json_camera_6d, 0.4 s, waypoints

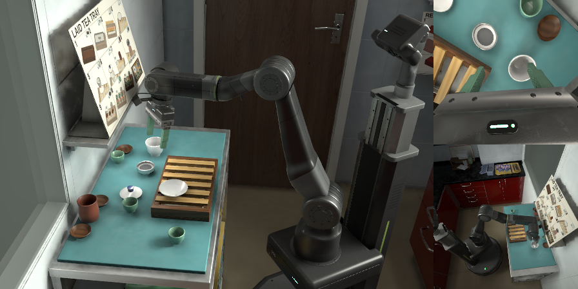R -201 -22 1603, -17 87 47, -55 -48 68, 84. Base. Camera 927, 2 -85 -52
{"arm": {"position": [-0.201, -0.022, 1.603], "rotation": [-0.815, 0.142, -0.562, -0.554, -0.479, 0.681], "gripper": 0.084}, "base": [0.000, 0.000, 0.000]}

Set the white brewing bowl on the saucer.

{"arm": {"position": [-0.214, -0.034, 1.641], "rotation": [-0.870, 0.033, -0.491, -0.444, -0.482, 0.755], "gripper": 0.084}, "base": [0.000, 0.000, 0.000]}
